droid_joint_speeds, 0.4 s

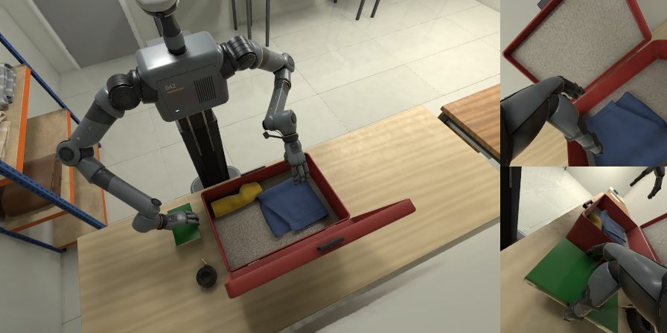R joints 9 64 -46 105 92 -48 -73, 382 -246 66, 0 0 -100, 2 100 0, 96, tips 18 -12 121, 30 112 120, 6 111 121, -18 111 119. L joints -21 55 -16 136 10 -53 45, 452 270 263, 17 -1 -99, -98 7 -17, 96, tips 17 13 122, 29 -105 124, 6 -107 124, -18 -107 121. Torso joints 849. Base. Camera 883 -83 1172, -50 19 -85, 41 91 -4

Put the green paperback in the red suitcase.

[-0.03, 0.10, 0.05, 0.14, 0.00, 0.01, 0.12, 0.04, -0.004, 0.000, 0.000, 0.000, 0.000, 0.000, 0.000, 0.000, 0.000, 0.000, -0.003, 0.000, 0.00, 0.00, 0.00, 0.00, 0.00, 0.00, 0.00, 0.00, 0.000, 0.000, 0.000, 0.000, 0.000, 0.000, 0.000, 0.000, 0.000, 0.000, 0.000, 0.000, 0.000, 0.000, 0.000, 0.000]
